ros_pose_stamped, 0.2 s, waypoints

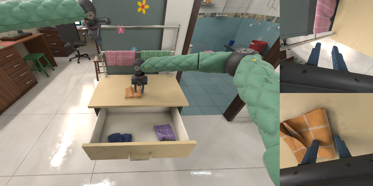R 826 7 823, 0 1 -100, 0 -100 -1, 42. L 925 258 1149, 56 2 -83, -83 -2 -56, 28. Base. Head 0 39. Camera 151 3 1360, 77 0 -64, 0 -100 0
right_pose: {position: {x: 0.8259, y: 0.0073, z: 0.8230}, orientation: {x: -1.000, y: 0.000, z: 0.001, w: 0.005}}
right_gripper: {position: 0.0415}
left_pose: {position: {x: 0.9248, y: 0.2581, z: 1.1493}, orientation: {x: -0.684, y: 0.667, z: -0.205, w: 0.212}}
left_gripper: {position: 0.0281}
base: {forward: 0.0000, left: 0.0000, turn_left: 0.000}
head: {pan: 0.002, tilt: 0.680}

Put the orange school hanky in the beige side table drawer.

right_pose: {position: {x: 0.8259, y: 0.0071, z: 0.8204}, orientation: {x: -1.000, y: 0.000, z: 0.000, w: 0.005}}
left_pose: {position: {x: 0.9247, y: 0.2581, z: 1.1493}, orientation: {x: -0.685, y: 0.669, z: -0.200, w: 0.208}}
base: {forward: -0.0001, left: 0.0001, turn_left: 0.000}
